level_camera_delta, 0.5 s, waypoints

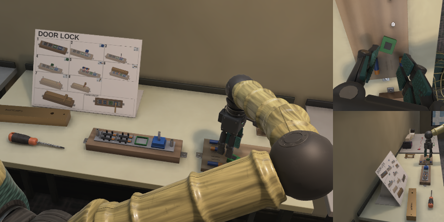R 247 828 880, 0 100 0, -55 0 -84, 48. Base. Camera 910, 3 62 79, 100 -5 0

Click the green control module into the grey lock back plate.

R523510495499505500500 B500500500
